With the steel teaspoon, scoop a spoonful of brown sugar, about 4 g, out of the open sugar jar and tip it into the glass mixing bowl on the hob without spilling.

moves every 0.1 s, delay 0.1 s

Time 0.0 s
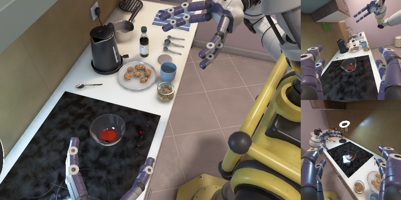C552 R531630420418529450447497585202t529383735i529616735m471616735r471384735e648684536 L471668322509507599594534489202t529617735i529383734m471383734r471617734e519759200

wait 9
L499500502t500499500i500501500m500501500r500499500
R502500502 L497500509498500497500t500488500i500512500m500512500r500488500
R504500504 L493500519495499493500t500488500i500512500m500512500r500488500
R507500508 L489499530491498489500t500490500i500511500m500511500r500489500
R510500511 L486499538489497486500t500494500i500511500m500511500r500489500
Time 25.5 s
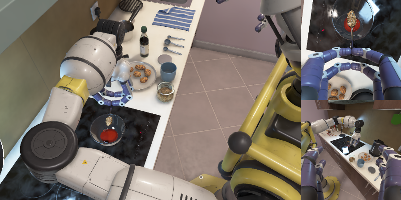C552 R594630474418529450447497585202t529383735i529616735m471616735r471384735e701718518 L458710408492599485400493504000t529513711i529489710m471489710r471511710e442629305

L498487497516501500500
L500483497519500500500
L500484496520500499500e487513447
L499485494520500498500e488519444
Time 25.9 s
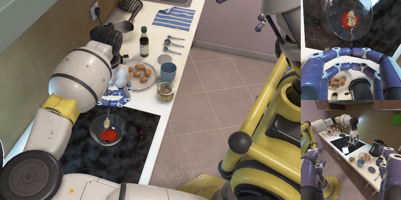C552 R594630474418528450447497585202t529383735i529616735m471616735r471384735e701718518 L457704408491599510400491503000t529513711i529489710m471489710r471511710e437630285

L499487493520500498500
L500488492520500498500
L501488491520500498500
L500490489519500498500
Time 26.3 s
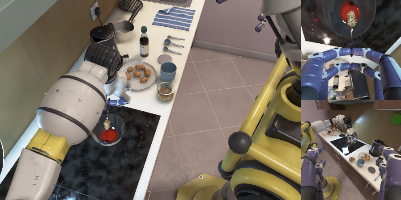C552 R594630474418528450447497585202t529383735i529616735m471616735r471384735e701718518 L457698406491592537400491500000t529513711i529489710m471489710r471511710e434638262

L499491488520500498500
L499491487520501498500
L499491485520501499500
L499491484520501499500
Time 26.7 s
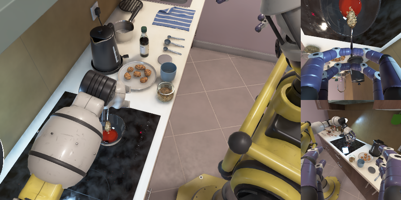C552 R594630474418529450447497585202t529383735i529616735m471616735r471384735e701718518 L457694402492579561400491498000t529513711i529489710m471489710r471511710e436648238

L500490483520500498500
L500490481521500498500
L499492480520501499500
L499494480521501499500e530518438
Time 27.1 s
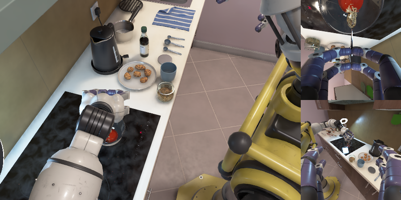C552 R594630474418529450447497585202t529383735i529616735m471616735r471384735e701718518 L457689395492559580400492495000t529513711i529489710m471489710r471511710e445657213

L500494480520501499500
L500495482517501499500
L500497485513501499500
L499499493507500499500
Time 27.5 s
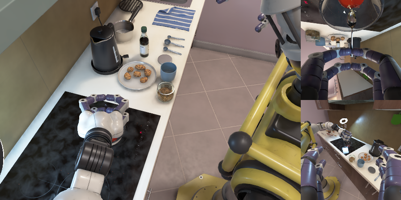C552 R594630474418529450447497585202t529383735i529616735m471616735r471384735e701718518 L457685388493539592400494495000t529513711i529489710m471489710r471511710e456662194

L500501498
hold
hold
hold
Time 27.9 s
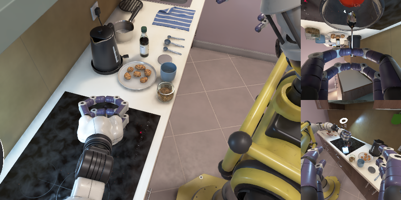C552 R594630474418529450447497585202t529383735i529616735m471616735r471384735e701717518 L457686388493537593400495494000t529513711i529489710m471489710r471511710e457662192

hold
L499494502498502500500
L499488504495504501500
L498486507491508501500
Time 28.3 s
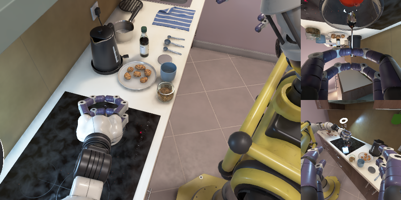C552 R594630474418529450447497585202t529383735i529616735m471616735r471384735e701717518 L457684388495539592400494497000t529513711i529489710m471489710r471511710e456661194

L499487511487511501500
L499490514486513502500
Re500501500 L499491517486513503500e476484544
L498494519486513503500e476484549
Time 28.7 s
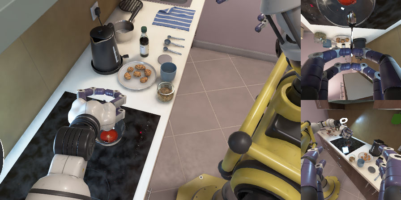C552 R594630474418529450447497585202t529383735i529616735m471616735r471384735e701717518 L457680393509555583401493515000t529513711i529489710m471489710r471511710e447656207

L497496521485512504500e476484553
L496499523486512504500e479484557
L496500525487512505500
L496504526486513506500
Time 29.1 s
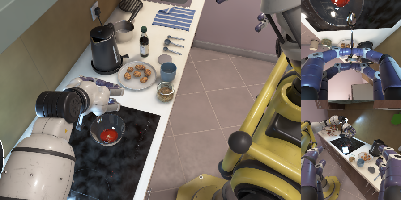C552 R594631474419530450447497585202t529383735i529616735m471616735r471384735e702717519 L456680401520571568407493535000t529513711i529489710m471489710r471511710e439650230

L495502529487512506500
L495507529487512507500
L494509530488512508500
L494512531488513508500
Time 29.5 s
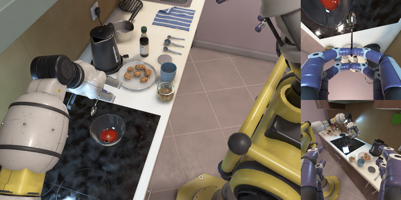C552 R594630474419530450447497585202t529383735i529616735m471616735r471384735e702716519 L454683412525583550416493554000t529513711i529489710m471489710r471511710e434644256

L494514532488512509500
L493516532489512510500
L493518532490512510500
L493521532490513510500
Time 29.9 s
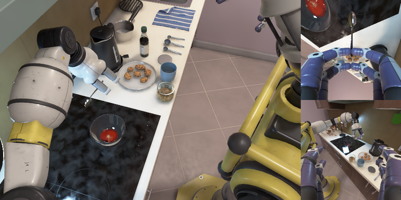C552 R594630474418530450447497585202t529383735i529616735m471616735r471384735e702716519 L451690424525592531429495570000t529513711i529489710m471489710r471511710e435639283

L493523531491513511500
L493524530492513511500
L493526530493513512500
L493528528494513512500
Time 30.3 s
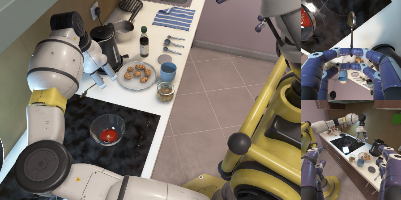C552 R594630474418530450447497585202t529383735i529616735m471616735r471384735e702716519 L447700436518597515446498584000t529513711i529489710m471489710r471511710e441637307

L494530525494514512500
L494533522495515511500
L494535520495515511500e515502532
L495537515497515510500
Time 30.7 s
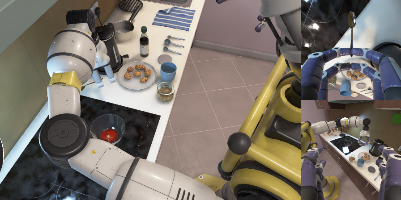C552 R594630474418529450447497585202t529383735i529616735m471616735r471384735e702717519 L444713444508600503466500594000t529513711i529489710m471489710r471511710e448639325

L497535511498514509500
L498531505499510506500
L499524503500505504500
L499517500
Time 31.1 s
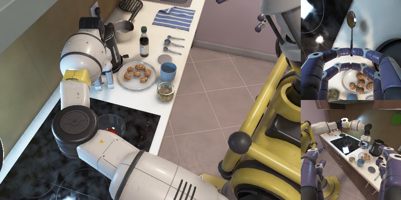C552 R594630474418529450447497585202t529383735i529616735m471616735r471384735e701717518 L443726447501600499481501598000t529513711i529489710m471489710r471511710e450643330

L500513499501500501500
L499511500
L499511500
L500509500
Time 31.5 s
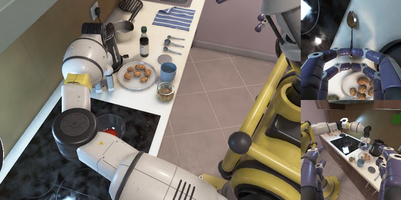C552 R594630474418529450447497585202t529383735i529616735m471616735r471384735e701717518 L443731447500600500481500598000t529513711i529489710m471489710r471511710e450645330

L500507500
L500504500
hold
hold
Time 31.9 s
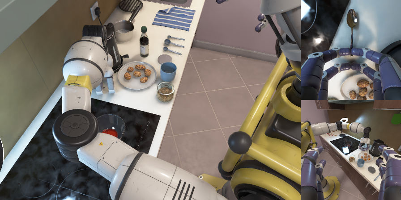C552 R594630474418529450447497585202t529383735i529616735m471616735r471384735e701717518 L443732447500600500481500598000t530513711i529489710m471489710r471511710e450646330

hold
Lt500497498i500502500m500503499r500497499
Lt500499499i500501500m500501500r500499500
Lt500501500i500499500m500499500r500501500
Lt500503500i500497500m500497500r500503500
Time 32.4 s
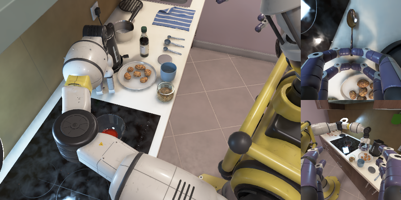C552 R594630474418529450447497585202t529383735i529616735m471616735r471384735e701717518 L443732447500600500481500598000t530513711i529489710m471488710r471512711e449646330

Lt500505500i500494500m500495499r500505499
Lt500511500i500488500m500489500r500511500
Lt500508499
Lt500504500
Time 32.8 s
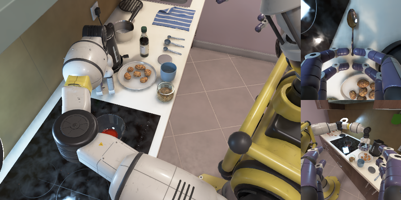C552 R594630474418529450447497585202t529383735i529616735m471616735r471384735e701717518 L443732447500600500481500598019t530523711i529479710m471479710r471521710e449646330

hold
Lr500501500
hold
L500496500
L500490500
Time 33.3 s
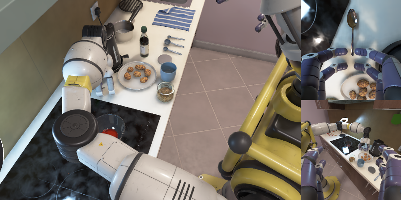C552 R594630474418529450447497585202t529383735i529616735m471616735r471384735e701717518 L443732447500600500481500598021t530524711i529477710m471477710r471523710e449646330

L500480500
L501471499
L503459495503500502500
L506452491507500505500
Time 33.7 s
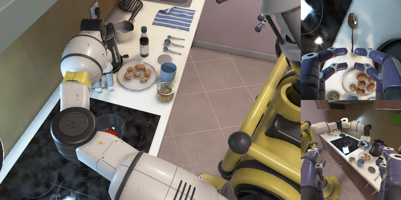C552 R594630474418529450447497585202t529383735i529616735m471616735r471384735e701717518 L443721447499600502481498598021t530524711i529477710m471477710r471524710e449640327

L508453488512500507500
L508461487515500509500
L508472485516500509500
L510478484516501509500t500505499i500495500m500495500r500505500
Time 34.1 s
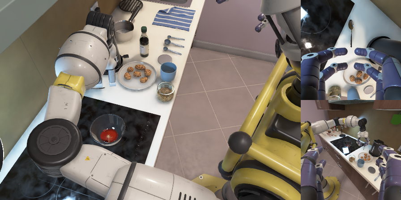C552 R594630474418528450447497585202t529383735i529616735m471616735r471384735e701718518 L446704443484596522482476595021t530524711i529477710m471477710r471524710e442631308

L511481483516501509500t500514503i500483507m500483507r500517507
L512484482515501508500t500516510i500482512m500482512r500518512
L513486478515501508500t500511510m500487510
L515488475515501508500t500507507i500495505
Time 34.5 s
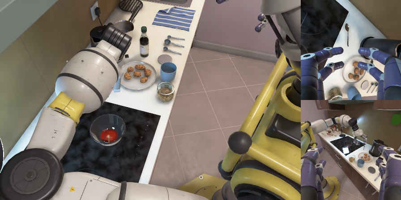C552 R594630474418528450447497585202t529383735i529616735m471616735r471384735e701718518 L450696436470585544488451587056t530540720i529458721m471458721r471542721e437629287

L518491473512500506500t500502502e495500461
L517496474507500503500t500504502
L510499485502501501500t500500499
L504502494t500497498
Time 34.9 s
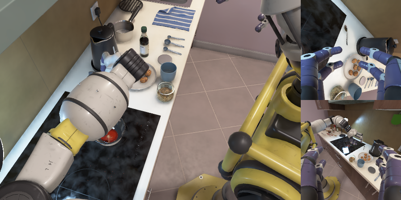C552 R594630474418529450447497585202t529383735i529616735m471616735r471384735e701718518 L457692426464575555493439579061t530544723i529457722m471457722r471543722e436630274

Lt500498499
Lt500501501
hold
hold
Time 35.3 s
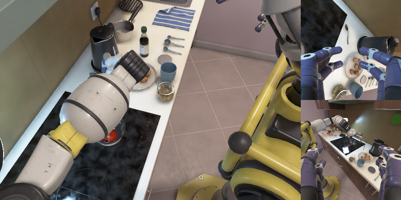C552 R594630474418529450447497585202t529383735i529616735m471616735r471384735e701717518 L457692426465576554493440580060t530543722i529457722m471457722r471543722e436630274

L499501500
hold
hold
hold
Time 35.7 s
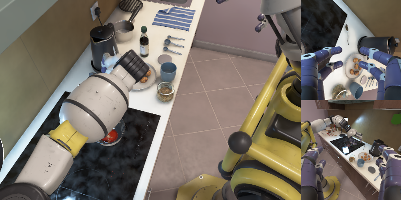C552 R594630474418529450447497585202t529383735i529616735m471616735r471384735e701717518 L457693426465576554493440580060t530543722i529457722m471457722r471543722e436630274

hold
hold
hold
hold
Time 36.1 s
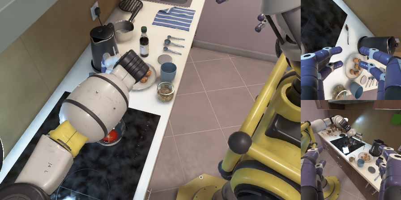C552 R594630474418529450447497585202t529383735i529616735m471616735r471384735e701717518 L457693426465577554493440580060t530543722i529457722m471457722r471543722e436630274

hold
hold
hold
hold
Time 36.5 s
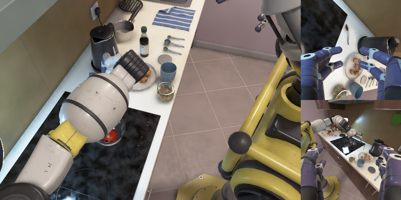C552 R594630474418529450447497585202t529383735i529616735m471616735r471384735e701717518 L457693426465577554493440580060t530543722i529457722m471457722r471543722e436630274

done
